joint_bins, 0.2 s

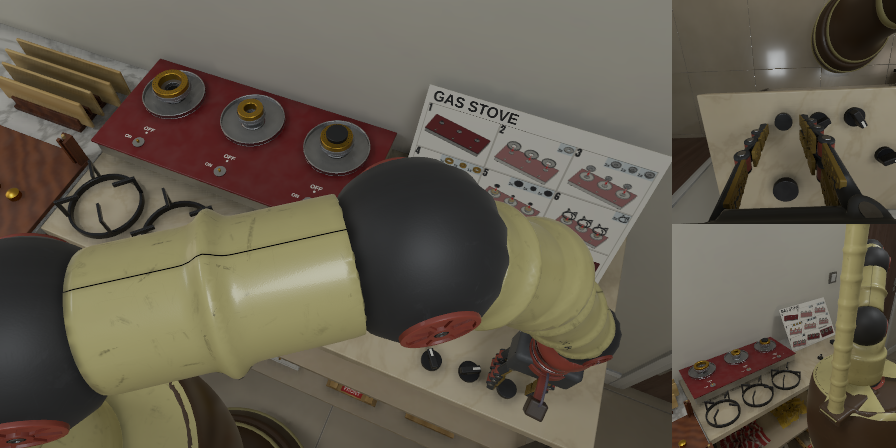R joints 55 43 35 70 0 33 -55, 401 -522 918, 0 1 -100, 1 100 1, 50. Torso joints 421. Base. Camera 111 -328 1790, 46 20 -87, 38 -92 -1

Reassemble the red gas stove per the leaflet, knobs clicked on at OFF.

128 130 128 127 128 127 128 97 128 128 128 128
